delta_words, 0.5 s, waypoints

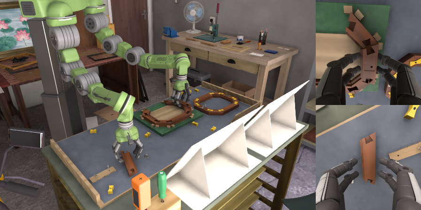R -138 697 874, 0 100 0, -94 0 -34, 49, tips 18 -33 146, 18 33 147, -18 32 146, -18 -33 146. L 125 695 1362, 0 100 0, 75 0 66, 34, tips 18 25 146, 18 -25 146, -18 -25 146, -18 25 146. Base. Camera 1633, -1 46 89, 100 2 0

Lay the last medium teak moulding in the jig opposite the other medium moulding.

R left 1 up 1 open 1t500500500i500500500r500500500 L down 8 tipaway 0 close 15t500487496i500519494m500518494r500481493 B500500500
